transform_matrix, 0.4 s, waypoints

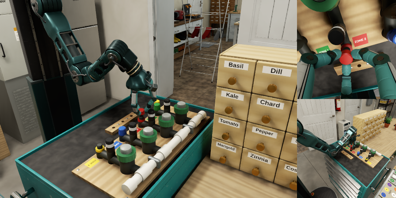R 549 138 74, 0 0 -100, -53 -85 0, 22, tips 0 -20 152, 16 9 152, -16 9 152. Base. Camera 1226 -330 504, -73 54 -42, 61 79 -4
matrix: 0.850 -0.527 0.001 0.549 -0.527 -0.850 -0.001 0.138 0.001 0.000 -1.000 0.074; gripper: 0.022; thumb: 0.000 -0.020 0.152; index: 0.016 0.009 0.152; middle: -0.016 0.009 0.152
base: 0.000 0.000 0.000

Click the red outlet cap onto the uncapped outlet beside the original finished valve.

matrix: 0.850 -0.527 0.031 0.548 -0.527 -0.850 0.011 0.137 0.021 -0.025 -0.999 0.056; gripper: 0.005; thumb: 0.000 0.008 0.135; index: -0.017 -0.011 0.126; middle: 0.017 -0.010 0.126
